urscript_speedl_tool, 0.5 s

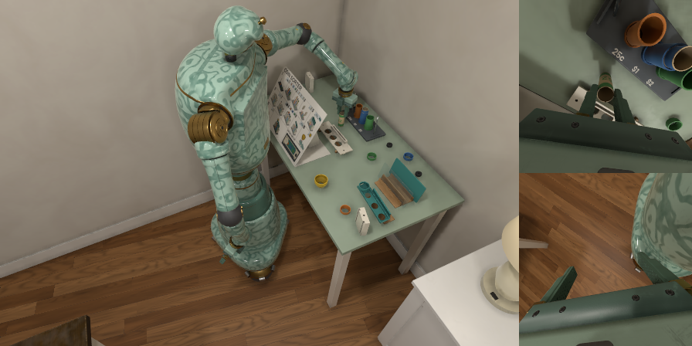R -263 1447 726, -40 91 7, 49 15 86, 110. L 326 1115 1292, 0 100 0, 72 0 -69, 28. Base. Camera 1956, -6 77 64, 100 8 0

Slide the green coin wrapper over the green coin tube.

speedl(in_tool([0.000, 0.000, 0.000, 0.00, 0.00, 0.00]), a=5) # right
rq_move(0) # right
speedl(in_tool([-0.001, 0.017, -0.072, 0.00, 0.00, -0.02]), a=5) # left
rq_move(193) # left
set_base([0.000, 0.000, 0.000])
